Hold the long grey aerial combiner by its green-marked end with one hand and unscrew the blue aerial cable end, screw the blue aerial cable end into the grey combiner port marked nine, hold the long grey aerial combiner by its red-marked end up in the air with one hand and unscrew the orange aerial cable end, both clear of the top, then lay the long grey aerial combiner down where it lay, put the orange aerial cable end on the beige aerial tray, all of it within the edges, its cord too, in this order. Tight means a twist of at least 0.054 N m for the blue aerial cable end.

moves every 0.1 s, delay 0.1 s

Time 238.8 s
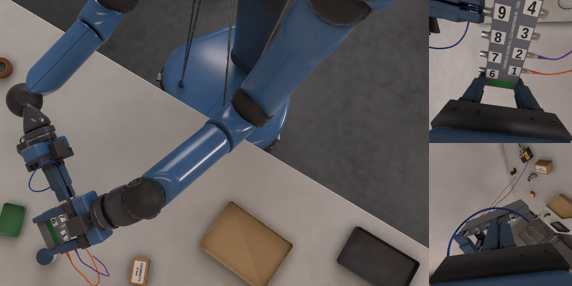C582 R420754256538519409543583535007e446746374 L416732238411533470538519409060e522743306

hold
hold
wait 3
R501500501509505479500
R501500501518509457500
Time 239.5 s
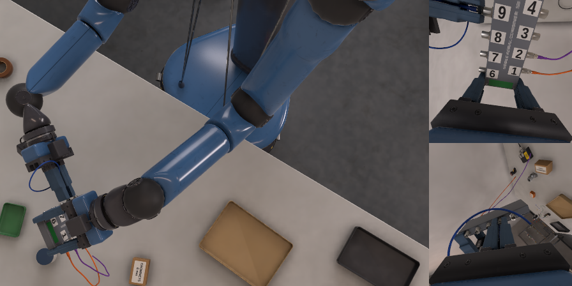C582 R420754256538519409544583535007e446746374 L416732238411533470538519409060e522743306

R501499500521510450500
R500499500521510449500
R500499501521511449500
R500500501521511449500
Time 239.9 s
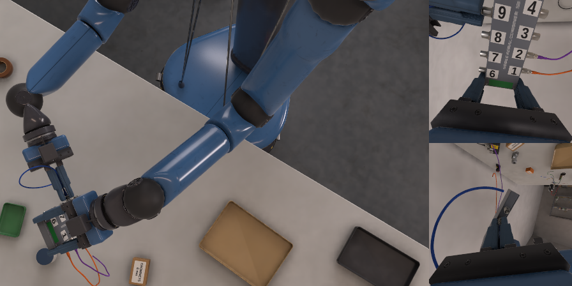C582 R420754256538519409589520541007e446746373 L416732238411533470538519409060e522743306

R501500500520511449500
R501499500520510450500
R500499501521510449500
R500499501521510449500
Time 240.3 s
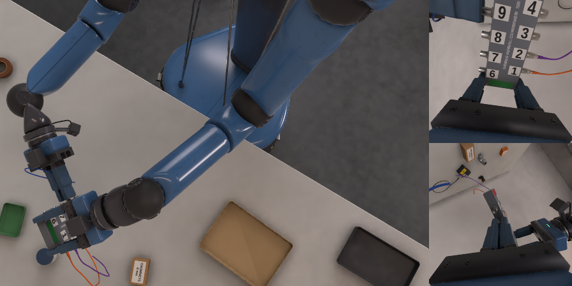C582 R420754256538519409578440520007e446746374 L416732238411533470538519409060e522743306

R500500501521511449500
R500500500521511449500
R500500500521511449500
R501499501521510449500
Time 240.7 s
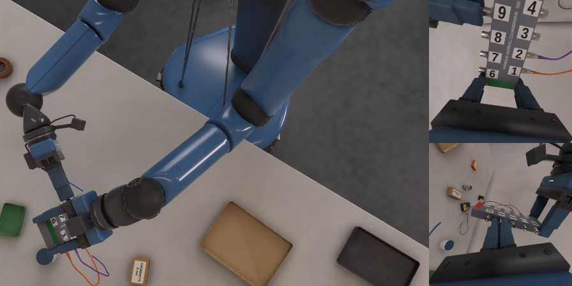C582 R420754256538519409511402484007e446746373 L416732238411533470538519409060e522743306

R501499501521510449500
R500499500521511450500
R500500500521511450500
R500500501521511449500
